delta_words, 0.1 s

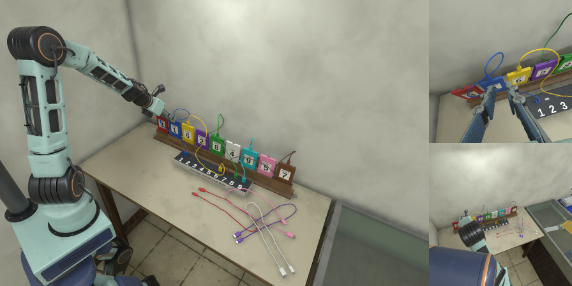R -192 649 1001, 38 76 53, 82 -1 -57, 24. Base. Camera 865, 2 62 78, 100 -3 0

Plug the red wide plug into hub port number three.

R right 16 down 2 near 27 tipnear 4 cw 4 tipleft 3 B500500500
